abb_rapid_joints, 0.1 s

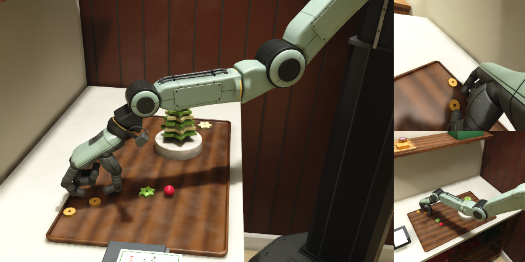R joints 28 35 51 1 -49 7, 735 -315 29, 5 7 -100, 84 -55 0, 22, tips 22 27 129, 22 84 131, 8 52 89, -13 48 80. Torso joints 735. Base. Camera 1125 385 624, -64 -61 -47, -70 71 4
MoveAbsJ [27.8,34.6,51.4,0.7,-48.7,6.7], vmax, fine, tool0;
g_MoveTo 22.4;
Set_thumb [22.5,26.8,128.7];
Set_index [22.4,84.5,130.6];
Set_middle [8.1,52.2,89.2];
Set_ring [-13.2,48.4,79.5];
Set_torso [735.1];
Set_base [0.0,0.0,0.0];

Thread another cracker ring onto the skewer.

MoveAbsJ [27.7,34.7,50.9,0.7,-48.2,6.7], vmax, fine, tool0;
g_MoveTo 20.8;
Set_thumb [22.5,28.3,128.7];
Set_index [22.9,83.1,130.2];
Set_middle [8.1,52.2,90.2];
Set_ring [-13.2,48.4,79.3];
